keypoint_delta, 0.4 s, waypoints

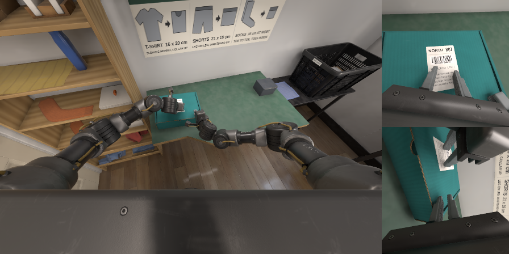R 30 620 504, -25 40 88, -11 -92 38, 11. L -86 622 555, 10 76 64, 99 0 -16, 38. Base. Head 0 57. Camera 712, 0 84 54, 100 0 0

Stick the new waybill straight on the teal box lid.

R499502500503507497502499501 L493501531506500499497500500 B500500501
